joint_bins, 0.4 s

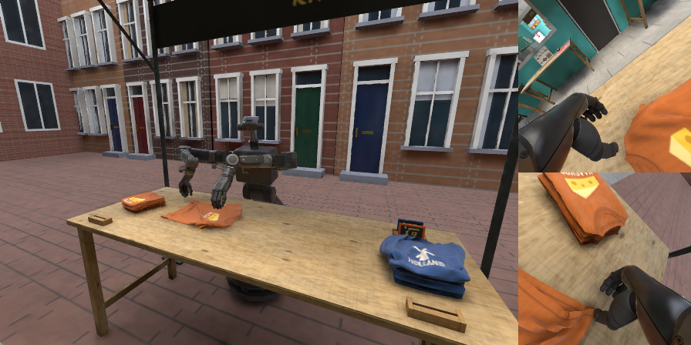R joints 119 66 -110 122 83 -99 139, 412 -320 53, -3 32 -95, 8 -94 -32, 33, tips 15 23 124, 21 71 126, 4 71 126, -12 71 122, -28 74 110. L joints 113 26 -98 82 71 -70 61, 647 99 133, 0 0 -100, -100 0 0, 56, tips 15 -12 125, 21 -82 125, 4 -82 126, -13 -83 121, -28 -85 110. Torso joints 184. Base. Camera 1568 746 545, -88 -41 -22, -42 91 0

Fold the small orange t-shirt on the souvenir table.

144 123 128 131 122 124 88 110 128 127 128 128 129 128 128 129 128 128 130 128 128 130 128 128 128 128 128 128 128 128 149 128 128 128 128 128 128 128 128 128 128 128 128 128 128 128 128 128 128 128
